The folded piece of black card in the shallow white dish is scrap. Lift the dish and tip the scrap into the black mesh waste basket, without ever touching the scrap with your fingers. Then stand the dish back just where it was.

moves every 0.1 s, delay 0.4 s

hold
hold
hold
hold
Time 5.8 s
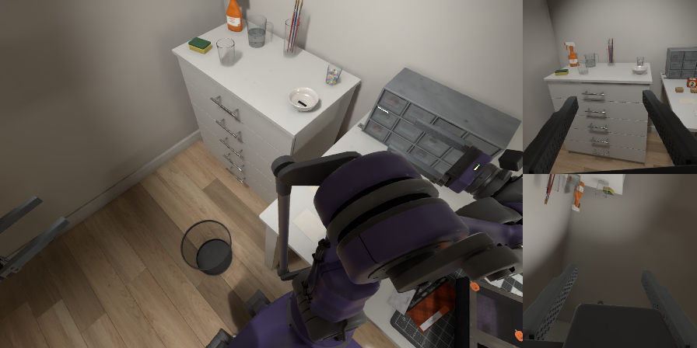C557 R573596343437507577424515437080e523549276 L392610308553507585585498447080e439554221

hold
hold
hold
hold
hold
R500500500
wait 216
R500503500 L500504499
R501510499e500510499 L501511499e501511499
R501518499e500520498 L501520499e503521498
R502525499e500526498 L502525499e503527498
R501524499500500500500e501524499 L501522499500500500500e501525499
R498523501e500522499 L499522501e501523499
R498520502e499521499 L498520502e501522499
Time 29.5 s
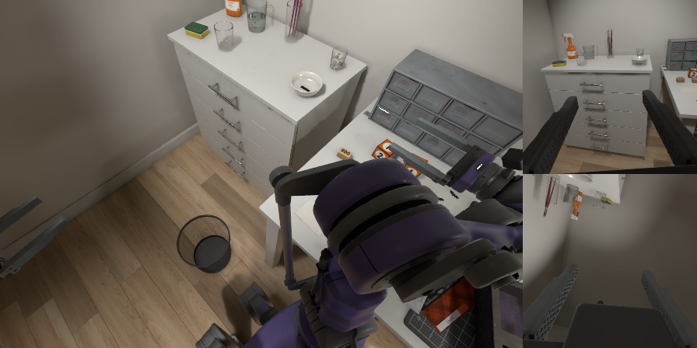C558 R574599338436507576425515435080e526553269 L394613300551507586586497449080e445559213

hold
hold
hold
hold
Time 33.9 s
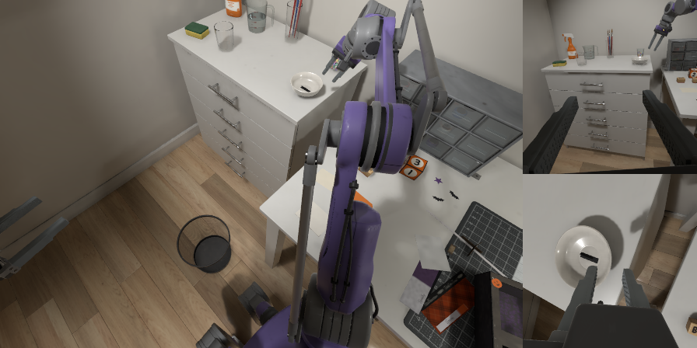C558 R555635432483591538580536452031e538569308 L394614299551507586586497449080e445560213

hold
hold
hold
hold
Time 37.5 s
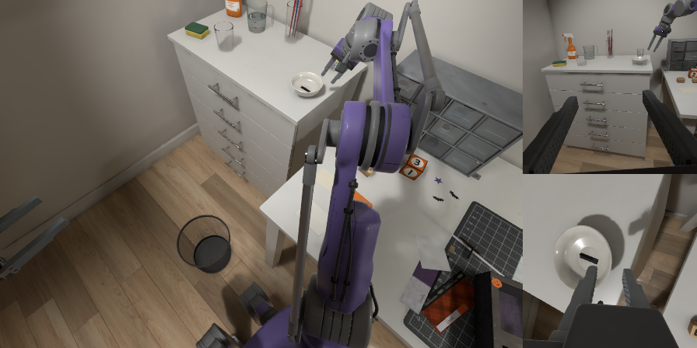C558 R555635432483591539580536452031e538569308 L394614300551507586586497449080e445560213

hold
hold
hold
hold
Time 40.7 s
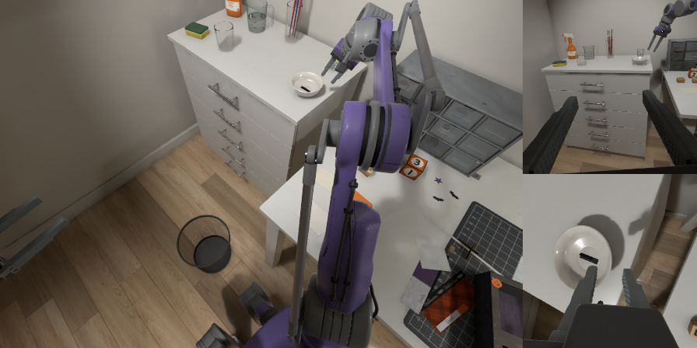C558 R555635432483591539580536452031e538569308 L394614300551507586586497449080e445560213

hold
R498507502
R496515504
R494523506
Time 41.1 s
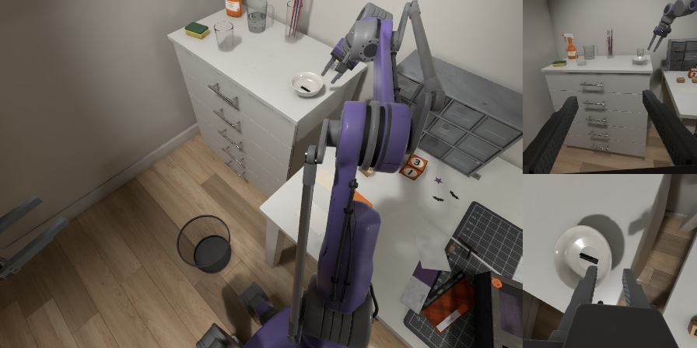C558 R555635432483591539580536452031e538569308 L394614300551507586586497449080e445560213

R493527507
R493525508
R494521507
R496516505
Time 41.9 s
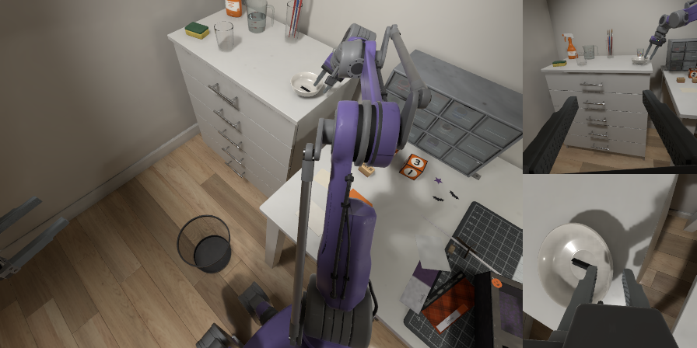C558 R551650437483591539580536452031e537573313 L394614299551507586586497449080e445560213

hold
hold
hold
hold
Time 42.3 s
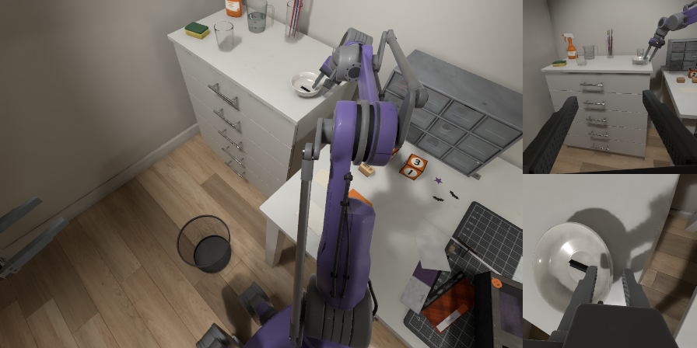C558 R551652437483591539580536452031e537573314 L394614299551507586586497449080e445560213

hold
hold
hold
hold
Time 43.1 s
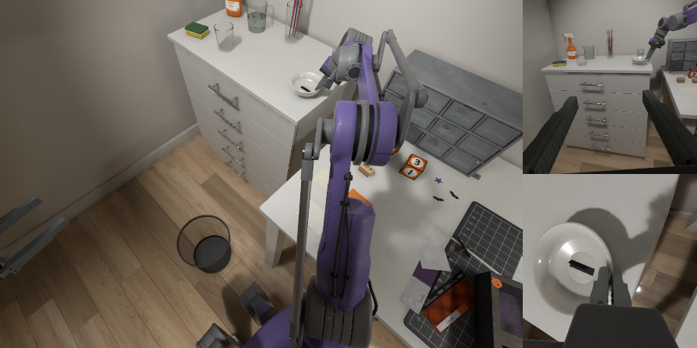C558 R551652437483591539580536452003e537573314 L394614300551507586586497449080e445560213

hold
hold
hold
hold
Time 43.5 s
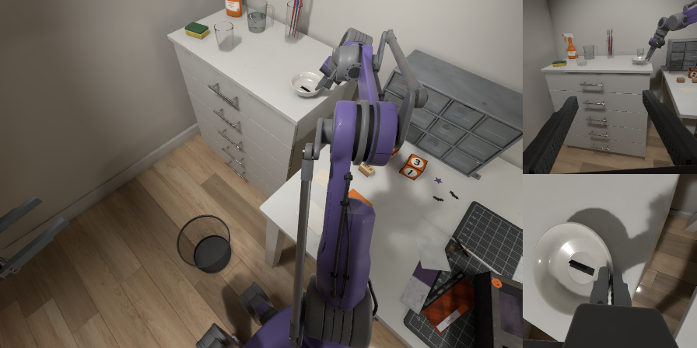C558 R551652437483591539580536452003e537573314 L394614300551507586586497449080e445560213

hold
hold
hold
hold
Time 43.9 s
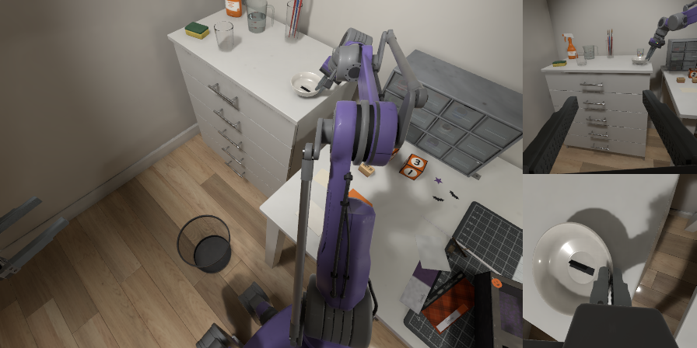C558 R551652437483591539580536452003e537573314 L394614300551507586586497449080e445560213

hold
hold
hold
hold
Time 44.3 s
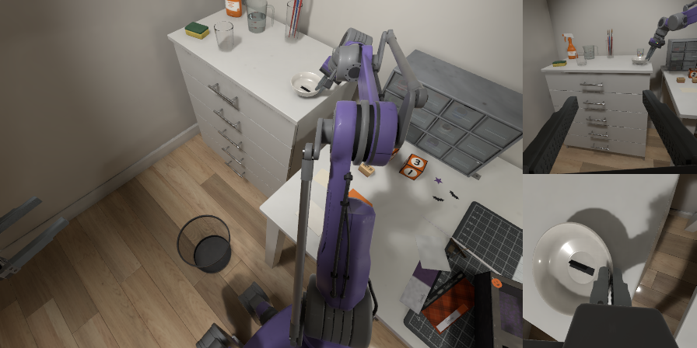C558 R551652437483591539580536452003e537573314 L394614300551507586586497449080e445560213

hold
hold
hold
hold
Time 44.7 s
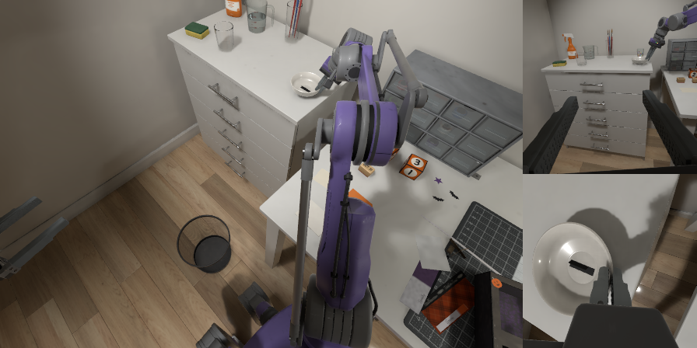C558 R551652437483591539580536452003e537573314 L394614300551507586586497449080e445560213

hold
hold
R500493500
R499485499
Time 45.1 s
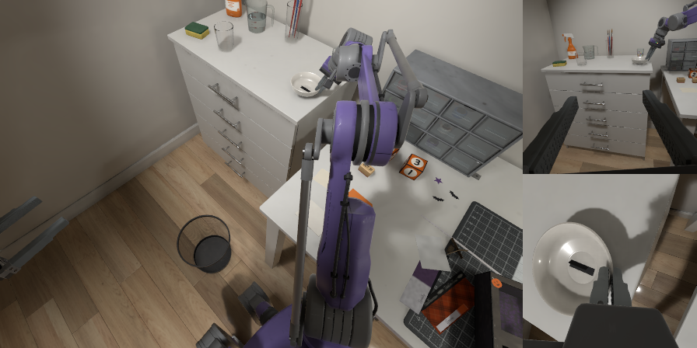C558 R551652437483591539580536452003e537573314 L394614300551507586586497449080e445560213

R497476497
R493470494
R483469486
R473473478
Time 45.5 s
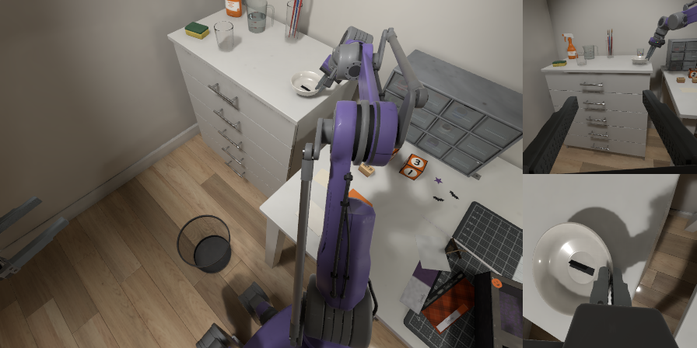C558 R551650437483591538580535452003e537573314 L394614300551507586586497449080e445560213

R464481470500499500500
R459490466500498500500
R456499464500495501500
R456505465500493501500
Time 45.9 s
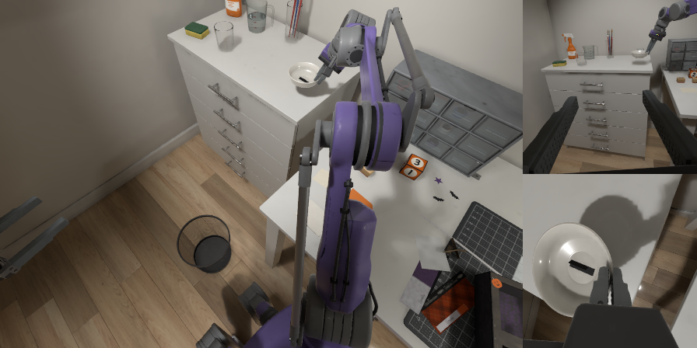C558 R544637431483591539580535452003e533567306 L394614299551507586586497449080e445560213

R456513466500490500500
R457521468500487500500
R459527470500484501500
R461531472499483501500
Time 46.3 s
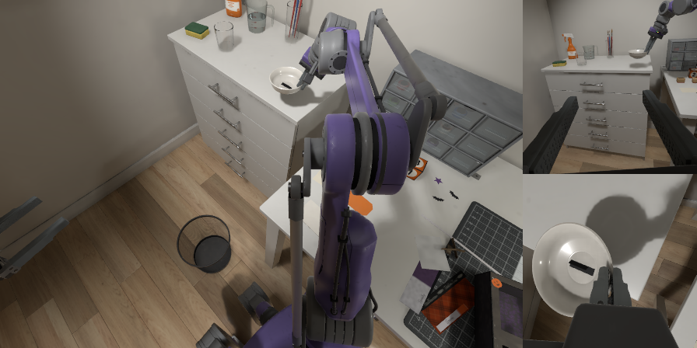C558 R526636416481591538583536457003e527560291 L394614300551507586586497449080e445560213

R462535475499482500500
R463537476500481500500
R463538477500481501500
R464539478500481501500
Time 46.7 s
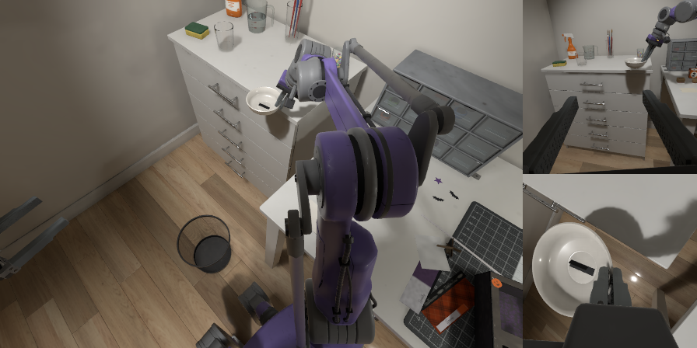C558 R508647403473591533590536476003e525557285 L394614300551507586586497449080e445560213

R465540479500481500500
R465540480499482500500
R465540480499482500500
R464539479500482500500
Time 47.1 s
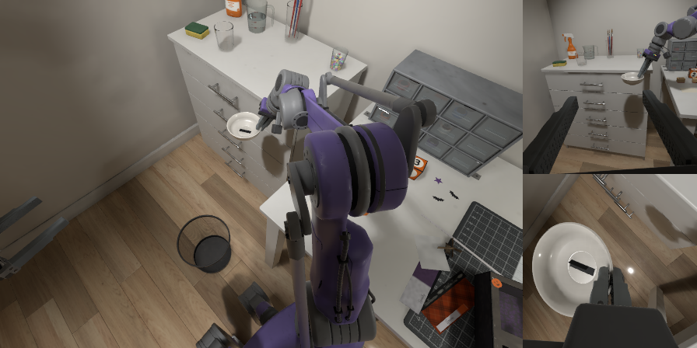C558 R494661395466591525593536499003e523558287 L394614299551507586586497449080e445560213

R464539479500482500500
R464538479500482500500
R463538479499482501500
R463537479499483501500
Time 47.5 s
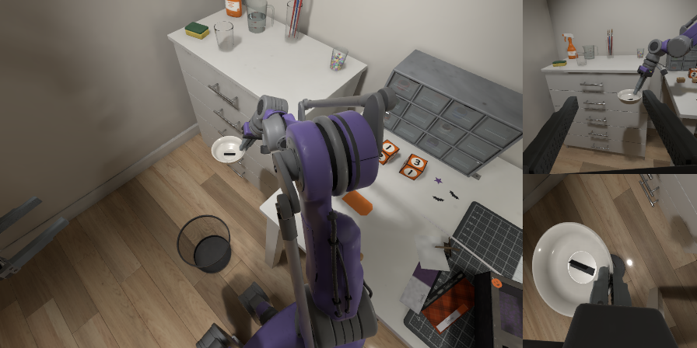C558 R479679386461591515591535524003e519563295 L394614300551507586586497449080e445560213

R463536478500483500500
R462534478501483499500
R463530479504483498500
R465525480507484496500
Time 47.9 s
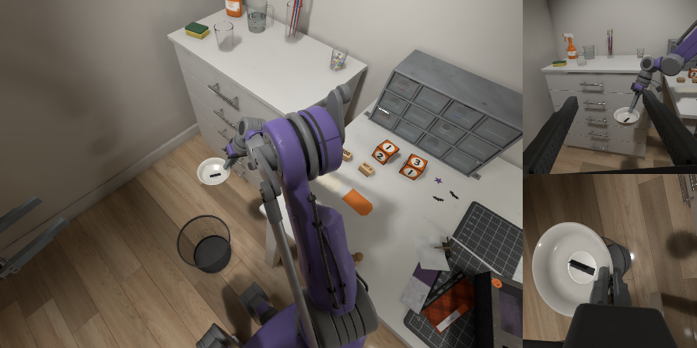C558 R464695377458591504581536547003e512570304 L394614300551507586586497449080e445560213

R471518484510486493500
R476511488512487492500
R480507490512488491500
R483505492512489491500
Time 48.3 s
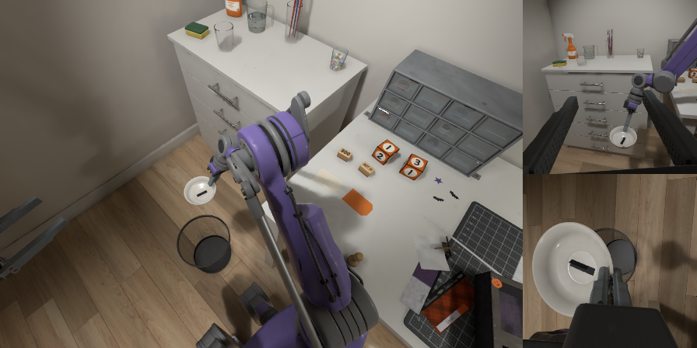C558 R448710367460592497567531567003e503579311 L394614300551507586586497449080e445560213

R485502494512490490500
R488500494512492490500
R491498495512494492500
R495497497510496494500
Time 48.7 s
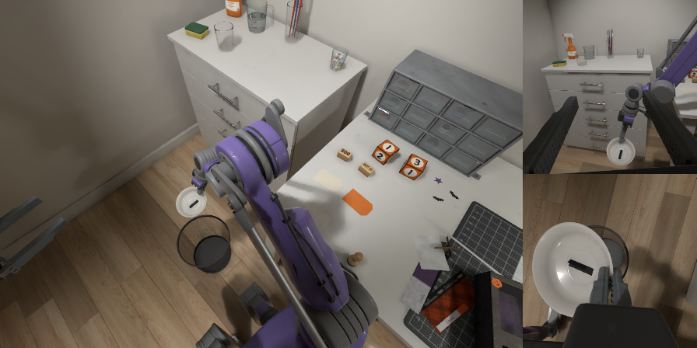C558 R437715362473596509554507584003e493582306 L394614300551507586586497449080e445560213

R498496499507498495500
R499497499505500497500
R499498499503500499500
hold
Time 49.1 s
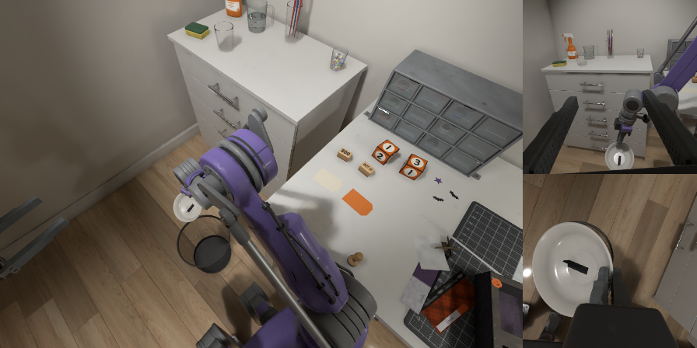C558 R433715360483596522546488588003e490581303 L394614300551507586586497449080e445560213

hold
hold
hold
hold
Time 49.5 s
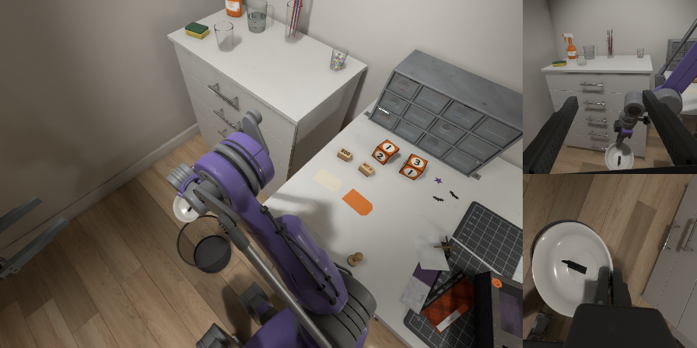C558 R433714360487595528545480587003e488581300 L394614299551507586586497449080e445560213

hold
hold
hold
hold
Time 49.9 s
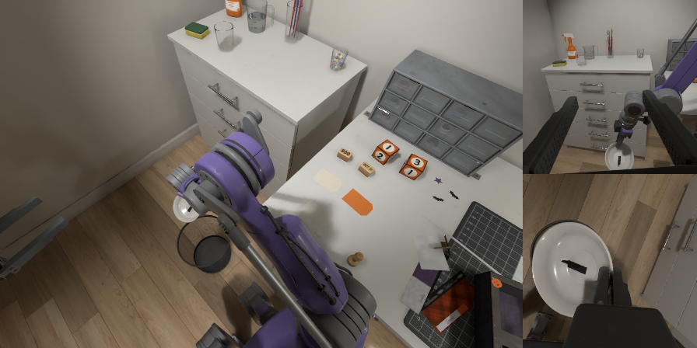C558 R433714360487595528545481587003e489581300 L394614299551507586586497449080e445560213

hold
hold
hold
hold
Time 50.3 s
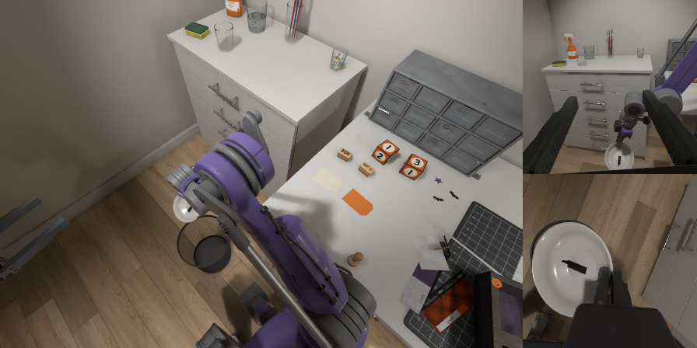C558 R433714360487595528545481587003e489581300 L394614299551507586586497449080e445560213

hold
hold
hold
hold
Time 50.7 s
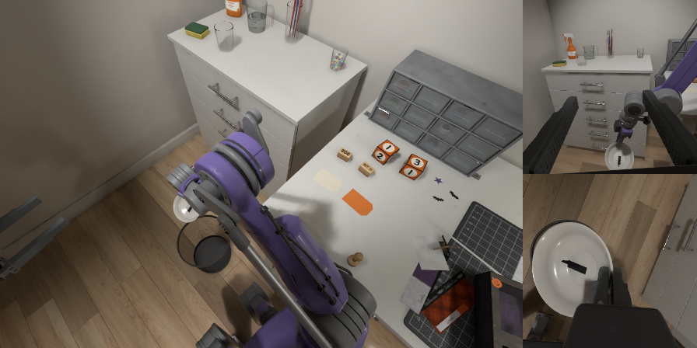C558 R433714360487595528545481587003e489581300 L394614299551507586586497449080e445560213

hold
hold
hold
hold
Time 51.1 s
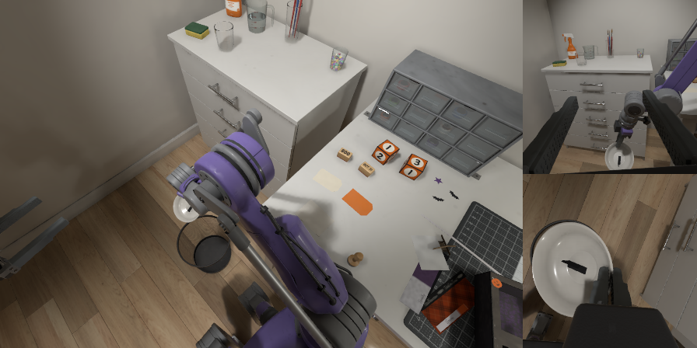C558 R433714360487595528545481587003e489581300 L394614299551507586586497449080e445560213

hold
hold
hold
hold
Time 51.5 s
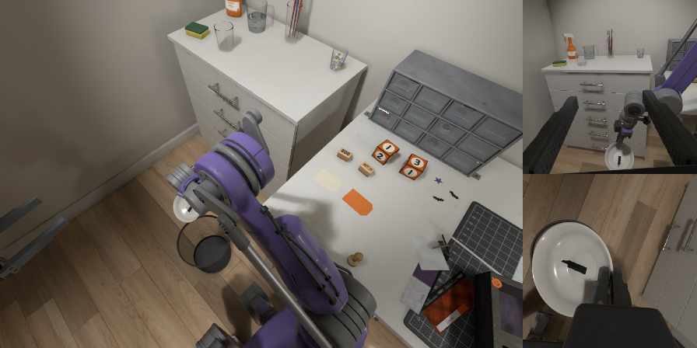C558 R433714360487595528545481587003e489581300 L394614299551507586586497449080e445560213

hold
hold
hold
hold
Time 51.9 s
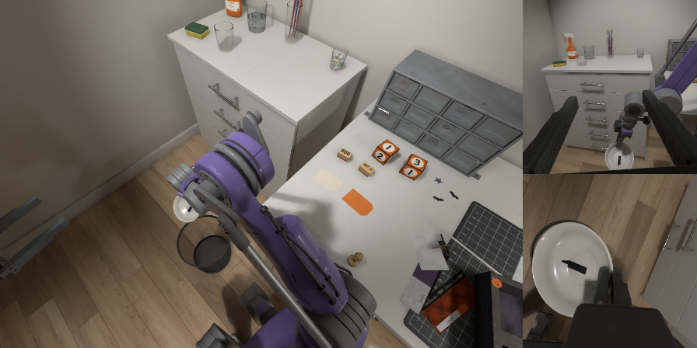C558 R433714360487595528545481587003e489581300 L394614299551507586586497449080e445560213

hold
hold
hold
hold
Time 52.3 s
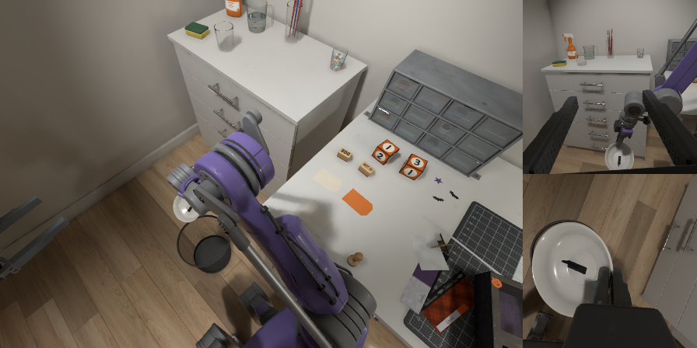C558 R433714360487595528545481587003e489581300 L394614299551507586586497449080e445560213

hold
hold
hold
hold
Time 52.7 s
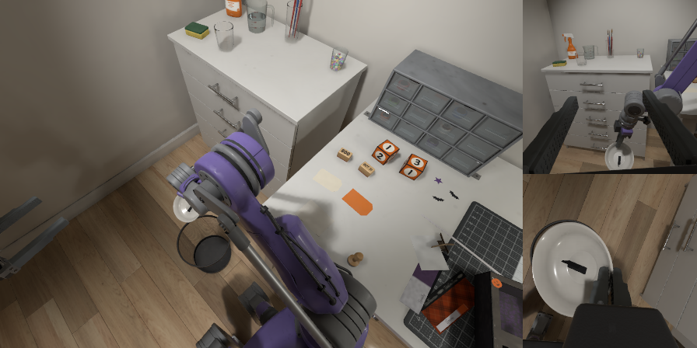C558 R433714360487595528545481587003e489581300 L394614299551507586586497449080e445560213

hold
hold
hold
hold
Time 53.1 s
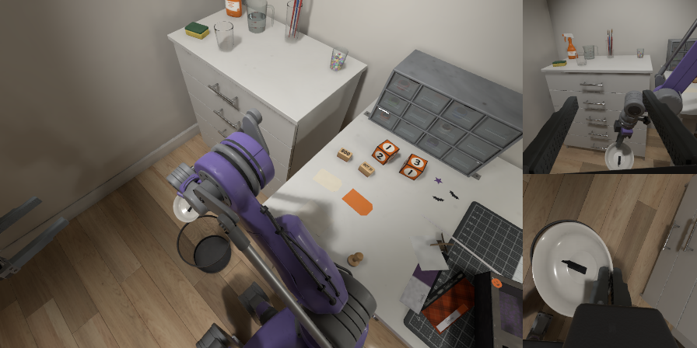C558 R433714360487595528545481587003e489581300 L394614299551507586586497449080e445560213

hold
hold
hold
hold
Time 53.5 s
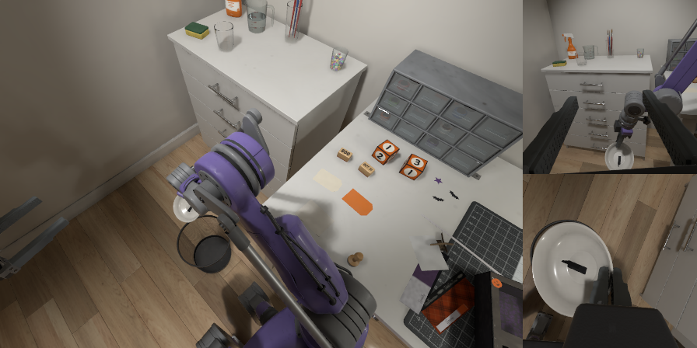C558 R433714360487595528545481587003e489581300 L394614299551507586586497449080e445560213

hold
hold
hold
hold
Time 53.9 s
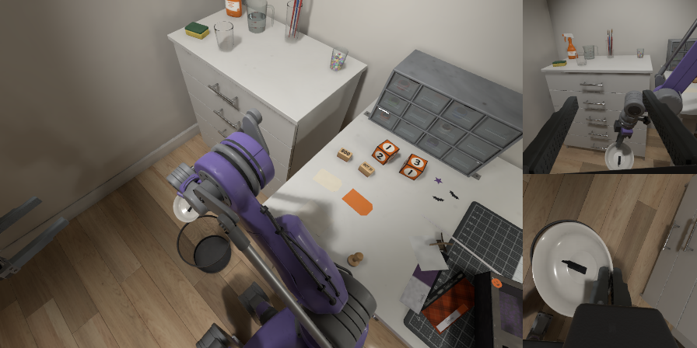C558 R433714360487595528545481587003e489581300 L394614299551507586586497449080e445560213

hold
hold
hold
hold
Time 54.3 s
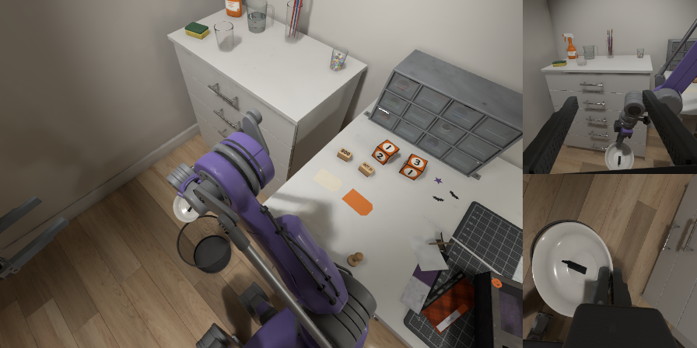C558 R433714360487595528545481587003e489581300 L394614299551507586586497449080e445560213

hold
hold
hold
hold
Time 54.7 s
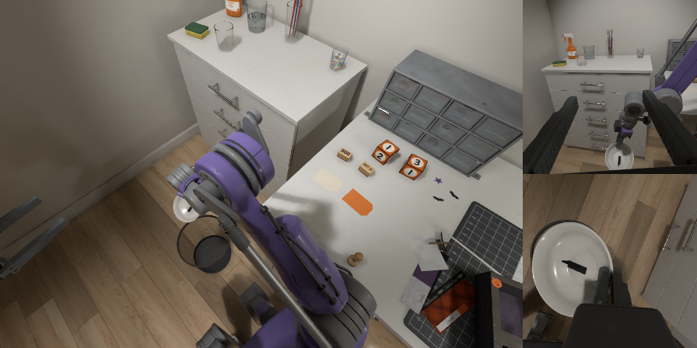C558 R433714360487595528545481587003e489581300 L394614299551507586586497449080e445560213

hold
hold
hold
hold
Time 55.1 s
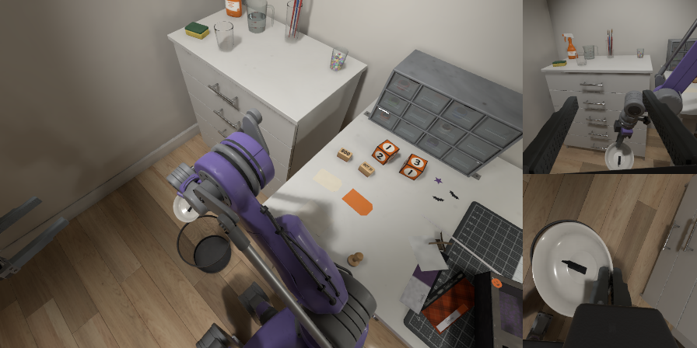C558 R433714360487595528545481587003e489581300 L394614299551507586586497449080e445560213

R500499499503500498500
R500497499506500496500
R499495498510501495500
R499493498513500493500
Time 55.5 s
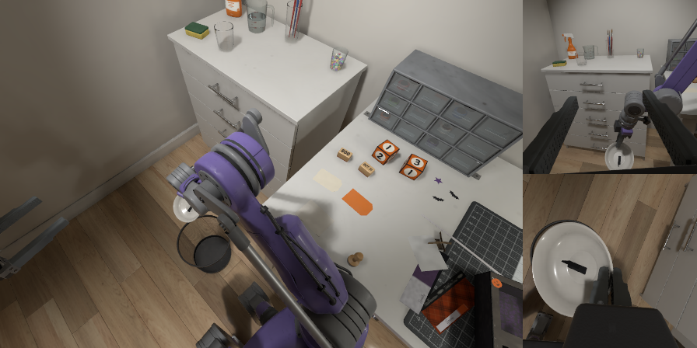C558 R433714360487595528545481587003e489581300 L394614299551507586586497449080e445560213

R498492497515500492500
R498492496516500491500
R498492496517500491500
R497492495517500491500
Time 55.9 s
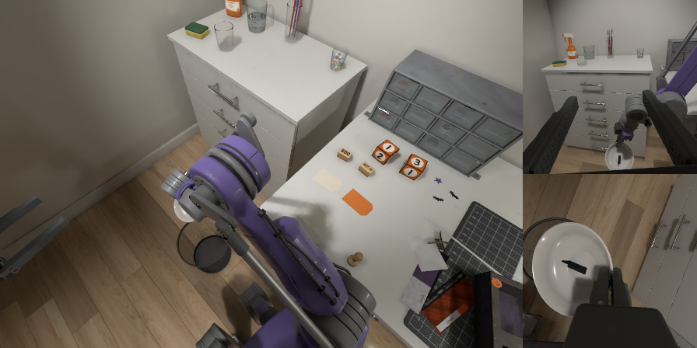C558 R433712359494591541543465583003e486580297 L394614300551507586586497449080e445560213

R497493495517500491500
R497493494518500491500
R497494494518500491500
R497494494517500491500
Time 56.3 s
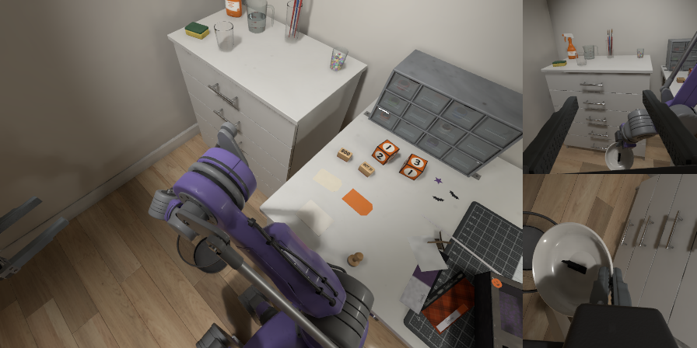C558 R432709358503580559538444574003e482582294 L394614300551507586586497449080e445560213

R497495494517501491500
R496496493517501491500
R496496492517500491500
R496496492517500491500
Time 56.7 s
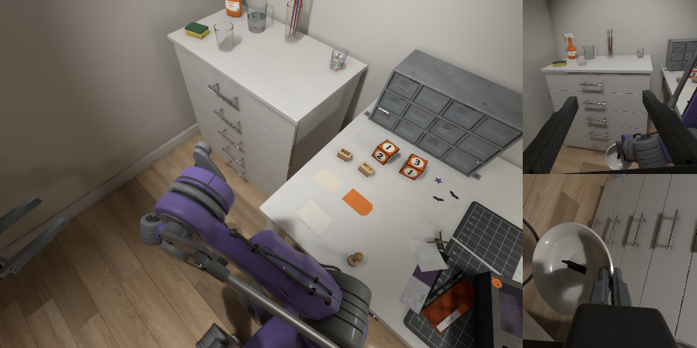C558 R431706355513561578529422556003e473589290 L394614299551507586586497449080e445560213

R496497493517500491500
R496498493517500491500
R496499492517500491500
R496499492517500491500
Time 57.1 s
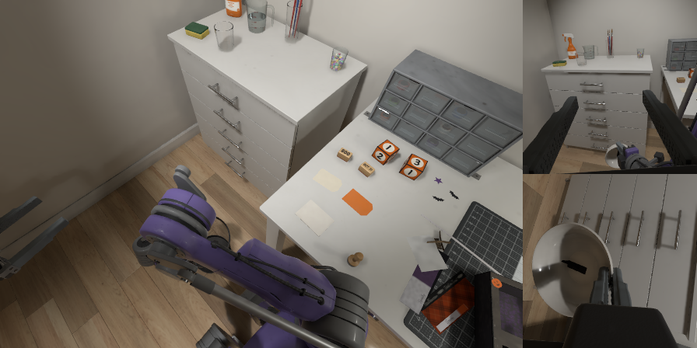C558 R429704352520534592516406532003e463603285 L394614299551507586586497449080e445560213

R496498492518500491500
R496496492518500491500
R495492491517500491500
R495487490517500491500
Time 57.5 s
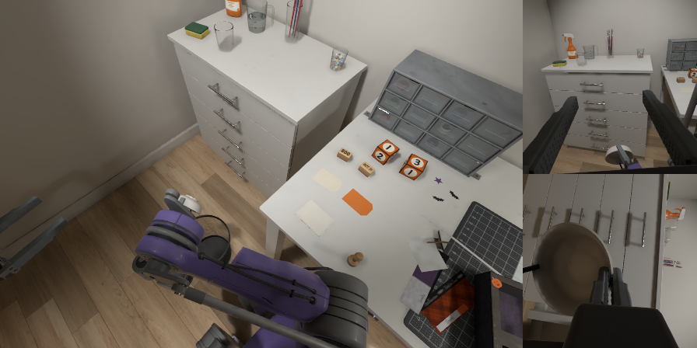C558 R427704349522511597505401510003e457614283 L394614299551507586586497449080e445560213

R495481490518500491500
R495476490518500491500
R495473491517500491500
R495472490516500492500
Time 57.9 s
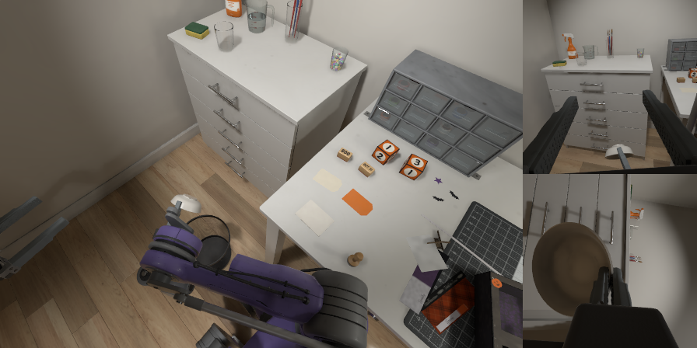C558 R425700345522480596490402482003e453632281 L394614299551507586586497449080e445560213

R495474491514500493500
R496479493512500494500
R497485495509500495500
R498490497506500497500
